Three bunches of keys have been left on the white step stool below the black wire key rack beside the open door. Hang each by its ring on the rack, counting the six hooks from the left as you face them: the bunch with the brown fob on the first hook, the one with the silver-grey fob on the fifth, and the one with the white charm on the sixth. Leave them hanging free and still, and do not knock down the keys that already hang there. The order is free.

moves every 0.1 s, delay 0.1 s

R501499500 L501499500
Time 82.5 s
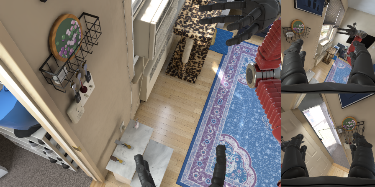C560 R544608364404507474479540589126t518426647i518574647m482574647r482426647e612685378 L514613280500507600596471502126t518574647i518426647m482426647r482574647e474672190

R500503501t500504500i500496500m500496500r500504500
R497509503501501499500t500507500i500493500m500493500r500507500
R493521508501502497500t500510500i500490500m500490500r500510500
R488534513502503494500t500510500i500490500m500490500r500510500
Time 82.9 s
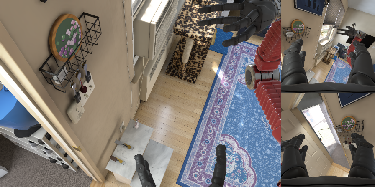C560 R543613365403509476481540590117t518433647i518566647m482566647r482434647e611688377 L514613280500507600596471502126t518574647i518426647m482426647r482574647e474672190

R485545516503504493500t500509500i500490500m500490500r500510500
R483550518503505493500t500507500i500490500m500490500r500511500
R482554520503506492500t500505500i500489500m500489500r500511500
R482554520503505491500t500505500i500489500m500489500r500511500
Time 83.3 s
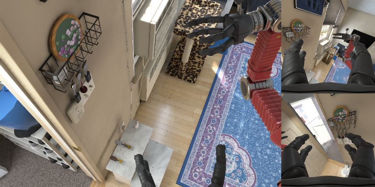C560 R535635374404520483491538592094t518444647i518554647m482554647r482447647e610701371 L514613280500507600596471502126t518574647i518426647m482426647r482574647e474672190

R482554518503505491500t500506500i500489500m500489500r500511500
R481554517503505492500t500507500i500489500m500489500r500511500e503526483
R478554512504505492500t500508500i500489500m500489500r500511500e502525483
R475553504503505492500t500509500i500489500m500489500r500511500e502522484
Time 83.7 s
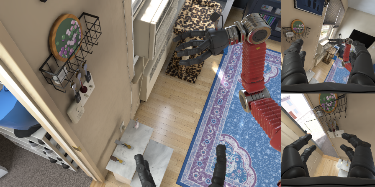C560 R528655380405530489501535594076t518450647i518543647m482543647r482458647e611710366 L514613280500507600596471502126t518574647i518426647m482426647r482574647e474672190

R472551494503505491500t500509500i500488500m500488500r500512500e502520484
R471549487503504492500t500509500i500495500m500495500r500505500e501518484
R470549483503504492500t500509500i500495500m500495500r500505500e499517485
R469550482502504492500t500509500i500496500m500496500r500504500e497516486 L501499499
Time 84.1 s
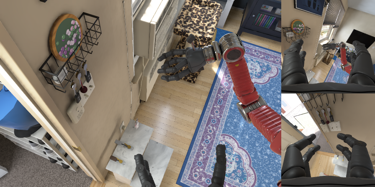C560 R514680377410543498512530595053t518463647i518532647m482532647r482468647e612720358 L514613280500507600596471502126t518574647i518426647m482426647r482574647e474672190

R468550482502504492500t500505500e494514486
R469548483503503492500t500506500e492513486
R469549482503503492500t500503499i500495499m500495499r500505499e489513485
R469550482502504492500t500507498i500490497m500490497r500509497e486513485
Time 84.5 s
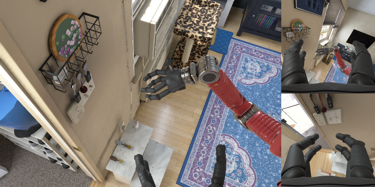C560 R501703370416554504520524595041t518470647i518528647m482528647r482473647e608726352 L514613280500507600596471502126t518574647i518426647m482426647r482574647e474672190

R469549482502504492500t500502500i500500499m500500499r500499500e484513484
R468549483503504492500i500503500m500503500e481512483
R468550484503503492500e479511482
R470551486502503492500i500503501m500503501e479510482
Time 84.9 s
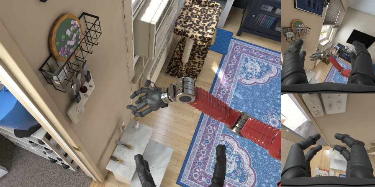C560 R487725363423563510527518594038t518472647i518527646m482527646r482473647e600731345 L514613280500507600596471502126t518574647i518426647m482426647r482574647e474672190

R471551490502503492500e477508483
R471553494502503491500e476506484
R472552497502503491500e474503485
R473554497502503491500e473501485
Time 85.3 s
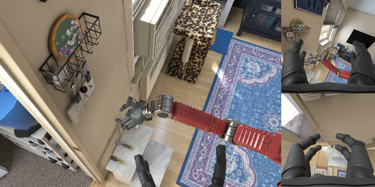C560 R474748361433573515533512594040t518472647i518528647m482528647r482472647e590733338 L514613280500507600596471502126t518574647i518426647m482426647r482574647e474672190

R472554497502503491500e473495495
R472554497502503491500e471485509
R474551498502503491500e469479514
R476548500502503492500e466477510
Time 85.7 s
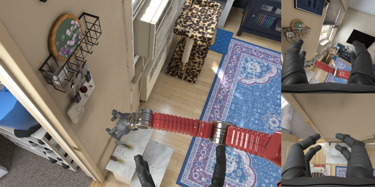C560 R462771359444580520538504592040t518472647i518528647m482528647r482472647e577728339 L514613280500507600596471502126t518574647i518426647m482426647r482574647e474672190

R482537501501503494500e470480504
R488524500500502496500e477485502
R495512500500501498500e487491501
Re495496501
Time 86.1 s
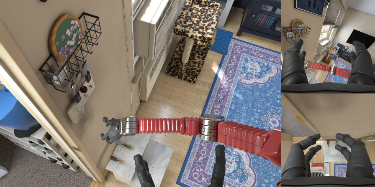C560 R457784360450584522541500591040t518472647i518528647m482528647r482472647e567722340 L514613280500507600596471502126t518574647i518426647m482426647r482574647e474672190

R501499500
hold
hold
hold
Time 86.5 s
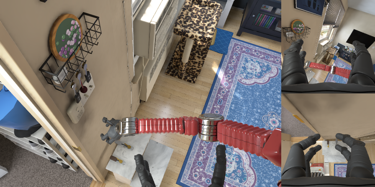C560 R457784360450584522541500591040t518472647i518528647m482528647r482472647e567722340 L514613280500507600596471502126t518574647i518426647m482426647r482574647e474672190

hold
R501497500
hold
R501497499
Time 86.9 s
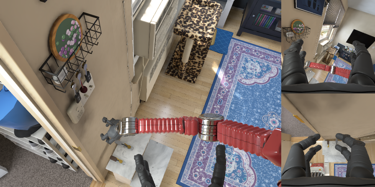C560 R457783360450584522541500591040t518472647i518528647m482528647r482472647e567722340 L514613280500507600596471502126t518574647i518426647m482426647r482574647e474672190

hold
hold
R501499500
R501502500e499501503 L501502499e499502497
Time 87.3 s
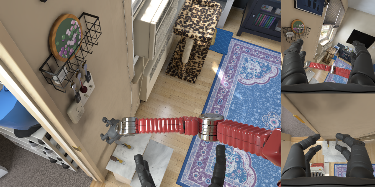C560 R457783360450584522541500591040t518472647i518528647m482528647r482472647e567722341 L514613280500507600596471502126t518574647i518426647m482426647r482574647e474672190

R501507500e499504506 L501507499e499505494
R501512500e499508508 L501512500e499510493
R501516500e499512507 L501517500e499515494
R501521500e498514505 L501521500e499519493
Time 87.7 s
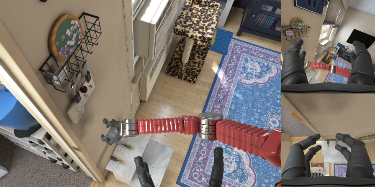C560 R457789360450584522541500591040t518472647i518528647m482528647r482472647e567725343 L514618280500507600596471502126t518574647i518426647m482426647r482574647e474676187

R500523500e498515503 L501523499e500521493
R500520500e498516503 L501521499e500520495
R501518500e499517503 L501519499e499519497
R501518500e499517503 L502518500e499518497
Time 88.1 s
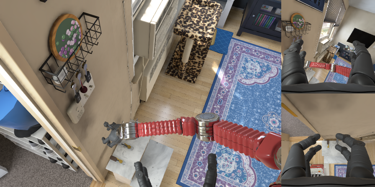C560 R457798360450584522541500591040t518472647i518528647m482528647r482472647e566731345 L514628280500507600596471502126t518574647i518426647m482426647r482574647e473685185

R501518500e499518503 L502518500e499518498
R501519499e499518503 L501519499e499519498
R501518499e499518503 L501519499e499519498
R501519500e499518502 L501520499e500520498
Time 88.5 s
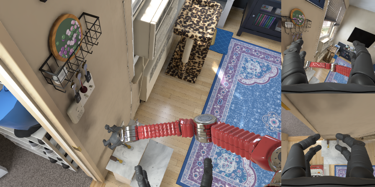C560 R457807360450584522541500591040t518472647i518528647m482528647r482472647e566739346 L514637280500507600596471502126t518574647i518426647m482426647r482574647e473693184

R501519500e499518502 L502519500e499519498
R501518500e499518502 L501518500e499518499
R501519499e499519502 L501519500e499519498
R501518499e499519502 L501518499e499519498
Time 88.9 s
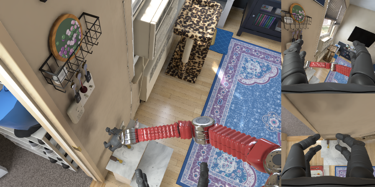C560 R457816360450584522541500591040t518472647i518528647m482528647r482472647e566747347 L514645280500507600596471502126t518574647i518426647m482426647r482574647e473701183

R501519500e499519502 L501519499e499519499
R500518500e499518502 L501518499e499519499
R501518500e499518502 L501519500e499518499
R501517500e499517503 L501517500e499517499
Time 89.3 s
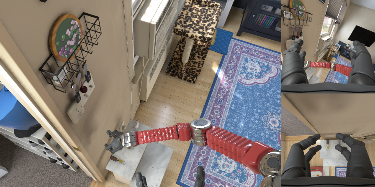C560 R457824360450584522541500591040t518472647i518528647m482528647r482472647e566754348 L514654280500507600596471502126t518574647i518426647m482426647r482574647e473709183

R501517500e499518503 L501517499e499518499
R500518499e499518502 L502519499e499519498
R500519499e498518502 L502519500e499519498
R500516500e499517504 L501516500e499516499
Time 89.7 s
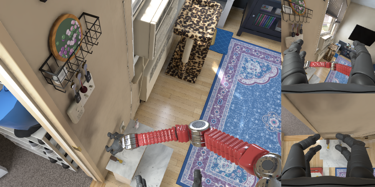C560 R457833360450584522541500591040t518472647i518528647m482528647r482472647e565762349 L514662280500507600596471502126t518574647i518426647m482426647r482574647e472716182

R501511500e500516506 L501512500e498513501
R501506500e500510506 L502507499e499508500
Le499502498
hold
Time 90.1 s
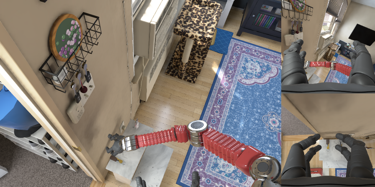C560 R457836360450584522541500591040t518472647i518528647m482528647r482472647e566766351 L514666280500507600596471502126t518574647i518426647m482426647r482574647e472719182

hold
hold
hold
L501500500
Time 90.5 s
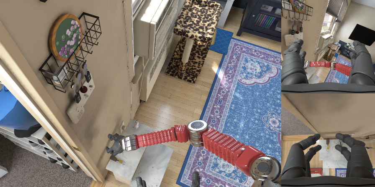C560 R457836360450584522541500591040t518472647i518528647m482528647r482472647e566766351 L514666280500507600596471502126t518574647i518426647m482426647r482574647e472719182

R501503499e499502501 L501503500e500504500
R501508499e499507502 L501508500e499509499
R501514500e499513502 L500514500e499514499
R500517500e499517502 L500518500e499518499
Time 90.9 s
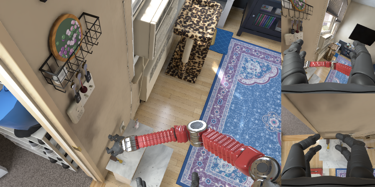C560 R457840360450584522541500591040t518472647i518528647m482528647r482472647e565769351 L514670280500507600596471502126t518574647i518426647m482426647r482574647e471723182

R501522500e498520501 L501522499e499523499
R501524500e498521501 L501524499e499524499
R501523500e498520501 L500522500e498522499
R501519500e499520502 L500519500e498519500
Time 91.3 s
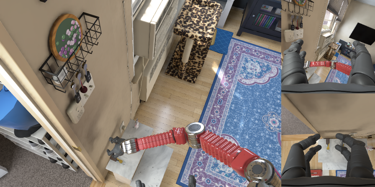C560 R457851360450584522541500591040t518472647i518528647m482528647r482472647e565777352 L514680280500507600596471502126t518574647i518426647m482426647r482574647e471732181

R501518500e499520502 L501518500e498519501
R501518500e499520502 L501518499e498519501
R501517500500500499500e499519502 L501517499e498518501
R501519500e499520502 L501519500e498519501
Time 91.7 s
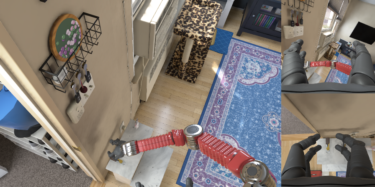C560 R457859360451584522541500591040t518472647i518528647m482528647r482472647e565786353 L514688280500507600596471502126t518574647i518426647m482426647r482574647e470740182

R500519500e500521503 L501520500e497520502
R500520500e500522503 L501520500e497521502
R500520499e500522503 L501520499e497521502
R501521499e500523503 L501521499e497521502
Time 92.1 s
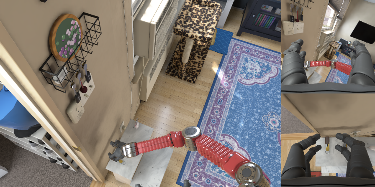C560 R457868360451584522541500591040t518472647i518528647m482528647r482472647e564795354 L514697280500507600596471502126t518574647i518426647m482426647r482574647e469749182

R501520499e501523503 L501521500e496521502
R501520500e501523503 L501520500e496520503
R500520500e500522503 L501520500e496520503
R501521500e500523504 L502521499e496521503
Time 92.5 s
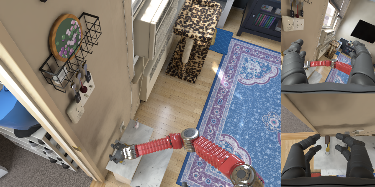C560 R457878360451584522541500591040t518472647i518528647m482528647r482472647e564805355 L513707280500507600596471502126t518574647i518426647m482426647r482574647e467758183

R501520500e500523504 L501521500e496520503
R500520500e500523504 L501520500e496520503
R500518500e500522504 L502519499e496519503
R500515500e501521505 L502516499e495516504
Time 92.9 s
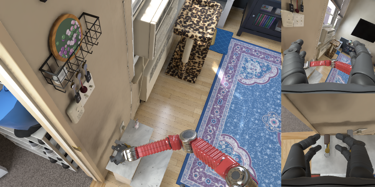C560 R457887360451584522541500591040t518472647i518528647m482528647r482472647e564814357 L513716280500507600596471502126t518574647i518426647m482426647r482574647e465766185

R500511500500500501500e501519506 L503512499e495512504
Re501511504 L502505499e497506503
L502500499
hold
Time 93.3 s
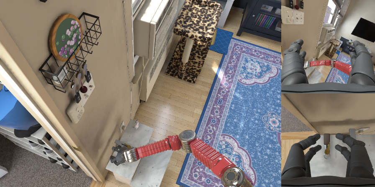C560 R457889360450584522541500591040t518472647i518528647m482528647r482472647e565819359 L514719280500507600596471502126t518574647i518426647m482426647r482574647e464769186

hold
hold
hold
R496507500
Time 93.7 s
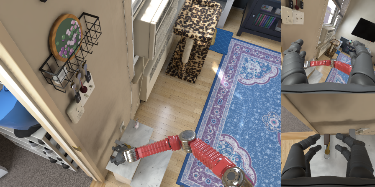C560 R457890360450584522541500591040t518472647i518528647m482528647r482472647e565819359 L514719280500507600596471502126t518574647i518426647m482426647r482574647e464769186

R491517501
R487525501
R488526502500501500500
R492523501 L502499499
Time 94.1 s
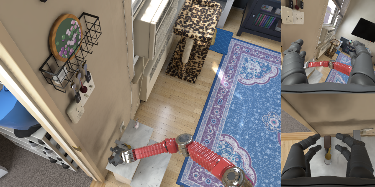C560 R452899361451584522541500591040t518472647i518528647m482528647r482472647e558822352 L514719280500507600596471502126t518574647i518426647m482426647r482574647e464769186

R497519500
R500514500
R501510500
R501505499
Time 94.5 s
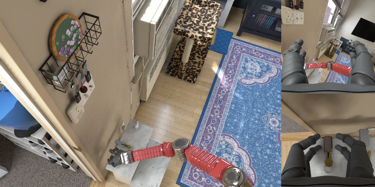C560 R451906361451584522542500591040t518472647i518528647m482528647r482472647e556823349 L514719280500507600596471502126t518574647i518426647m482426647r482574647e464769186

hold
Rr500499500
hold
R502503500
R503501500
R504499500t500502500i500498500m500499501r500501501
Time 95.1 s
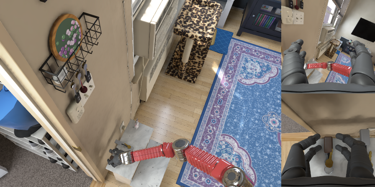C560 R451906361451584523542500591040t518472647i518528647m482528646r482473646e555823348 L514719280500507600596471502126t518574647i518426647m482426647r482574647e464769186

R504499500500500500500t500506500i500495500m500495500r500504500
hold
Rt500506500i500495500m500495500r500505500
Rt500506500i500495500m500495500r500505500
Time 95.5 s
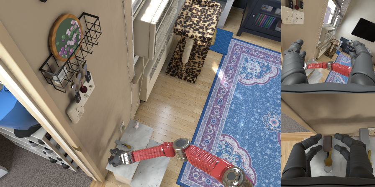C560 R452906361451584523541500591029t518478647i518523647m482525647r482476646e556823349 L514719280500507600596471502126t518574647i518426647m482426647r482574647e464769186

Rt500506500i500495500m500495500r500505500
Rt500506500i500495500m500495500r500505500
Rt500506500i500495500m500495500r500505500
Rt500505500i500495500m500499500r500501500
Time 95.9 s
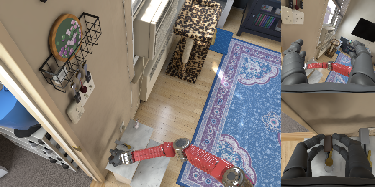C560 R452906361451584523541500591016t518486647i518518647m482521647r482479647e556823349 L514719280500507600596471502126t518574647i518426647m482426647r482574647e464769186

Rt500505500i500495500
Rt500505500i500495500
Rt500506500i500495500
Rt500505500i500495500
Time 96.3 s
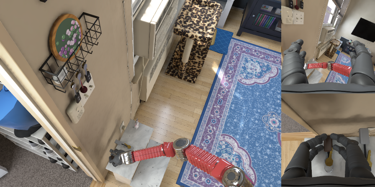C560 R452906361451584523542500591005t518491647i518513647m482521647r482479647e556823349 L514719280500507600596471502126t518574647i518426647m482426647r482574647e464769186

Ri500495500
Ri500495500
Ri500497500m500499500
Rt500508496i500490495m500488496r500512496
Rt500518490i500477486m500475489r500525489
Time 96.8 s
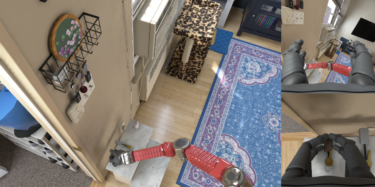C560 R452906361451584523542500591000t518496646i518507646m482519646r482480646e556823349 L514719280500507600596471502126t518574647i518426647m482426647r482574647e464769186

Rt500520488i500473483m500471486r500529486
R500496499t500512493i500483491m500481493r500519493
R501490499t500504498i500494497m500492498r500508498
R502478499t500501499i500499499m500496499r500504499
R504466499t500501499
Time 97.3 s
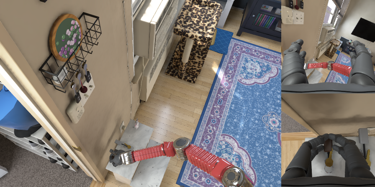C560 R452902360451584523542500591000t518496646i518508646m482520646r482480646e558823351 L514719280500507600596471502126t518574647i518426647m482426647r482574647e464769186

R507455497499502501500
R510446495496506503500
R512442493492512505500
R512442492489518508500
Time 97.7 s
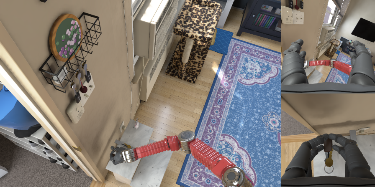C560 R456881359449583522549507587000t518495646i518508646m482520646r482480646e565818360 L514719280500507600596471502126t518574647i518426647m482426647r482574647e464769186

R511442491486522510500
R510442491484525511500
R510444491484526511500
R510442490483526511500
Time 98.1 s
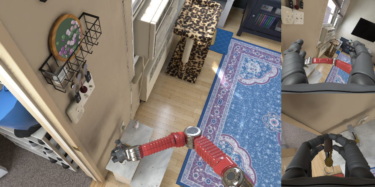C560 R460857355444580524572533561000t518495646i518508646m482520646r482480646e571817364 L514719280500507600596471502126t518574647i518426647m482426647r482574647e464769186

R509444491483525511500
R508445492483525511500
R505443492482525512500
R502443493482524512500
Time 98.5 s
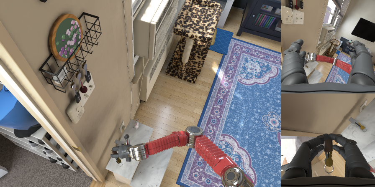C560 R463834351440576525580557520000t518495646i518509646m482520646r482480646e571816364 L514719280500507600596471502126t518574647i518426647m482426647r482574647e464769186

R500445495481523512500
R499444495480523512500
R499444495481522512500e480486500
R499443495481523512500e482473509
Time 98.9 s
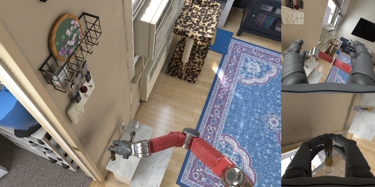C560 R462811349435572525568570477000t518495646i518509646m482520646r482480646e563814362 L514719280500507600596471502126t518574647i518426647m482426647r482574647e464769186

R499444496481523512500e484465513
R499444496480522513500i500497499e484462511
R498444495480522513500e484461510
R497444496480522512500e484458508
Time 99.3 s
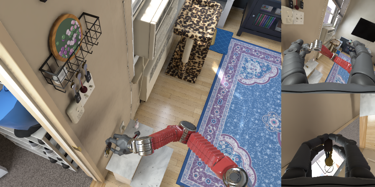C560 R461787347431566528541568439000t518495646i518508646m482520646r482480646e556798367 L514719280500507600596471502126t518574647i518426647m482426647r482574647e464769186

R495445497479521512500e485457506
R493443497478521513500e487456504
R491444499478520514500e487457501
R489443499478519514500e488459498
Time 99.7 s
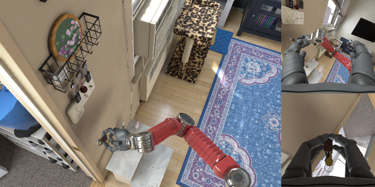C560 R458764347428562530506549413000t518495646i518509646m482520646r482480646e550779369 L514719280500507600596471502126t518574647i518426647m482426647r482574647e464769186

R488444500477519514500e485464493
R487442500477519514500t500503499e484464490
R488447499478518513500e486466489
R490453500482516512500i500496499e489471489
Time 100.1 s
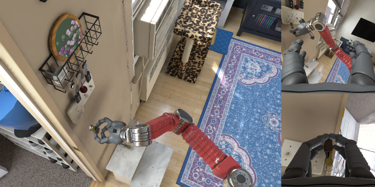C560 R452741347424558531474517405000t518496646i518509646m482520646r482480646e543764365 L514719280500507600596471502126t518574647i518426647m482426647r482574647e464769186

R493464500486512509500e492479491
R496476499491507506500e499483497
R498489500496503503500
hold
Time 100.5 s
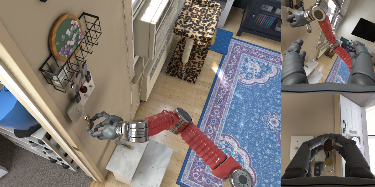C560 R450730347423555532462500408000t518496646i518508646m482520646r482480646e542756362 L514720280500507600596471502126t518574647i518426647m482426647r482574647e464769186

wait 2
Rt500502499
hold
R502497499 L501498499
R502493499e500496499 L502494499e501495498
